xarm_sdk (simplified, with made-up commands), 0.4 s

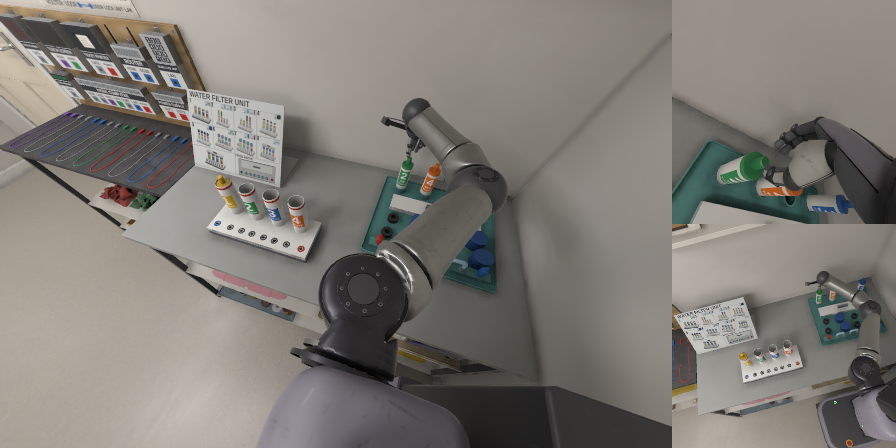R 34 -765 189, 0 0 -100, -37 -93 0, 26, tips 13 20 105, 20 59 106, 5 59 105, -8 34 55. Base. Head -71 54. Camera 72 -72 668, 19 -55 -82, -95 -32 0
arm.set_servo_cartesian([34.2, -764.6, 189.3, 179.9, -0.3, -21.8])
arm.set_gripper_position(278)
arm.move_thumb(13.0, 19.9, 104.7)
arm.move_index(19.5, 58.8, 105.6)
arm.move_middle(5.3, 58.9, 105.3)
arm.move_ring(-8.4, 34.1, 55.1)
base.move(0.0, 0.0, 0.0)
head.move(-71.3, 54.5)

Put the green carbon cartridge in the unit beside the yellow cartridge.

arm.set_servo_cartesian([33.6, -764.2, 173.0, 180.3, 0.0, -21.8])
arm.set_gripper_position(280)
arm.move_thumb(13.2, 20.4, 104.8)
arm.move_index(19.5, 58.9, 105.6)
arm.move_middle(5.4, 58.9, 105.3)
arm.move_ring(-8.4, 33.9, 54.8)
base.move(0.0, -0.1, 0.0)
head.move(-71.1, 54.5)
